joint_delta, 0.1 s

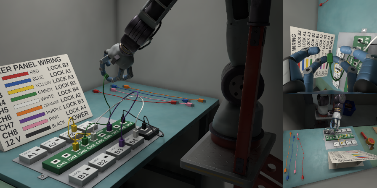R joints -18 4 139 89 -25 98, 767 48 227, 66 -22 -72, -75 -12 -65, 46, tips 18 -31 130, 18 32 130, -18 14 145, -18 -13 145. Torso joints 391. Base. Camera 50 986 533, 50 -81 -31, -85 -53 1

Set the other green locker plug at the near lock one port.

R475464513505600546499t500501500i500500500m500488495r500513494 B500500500
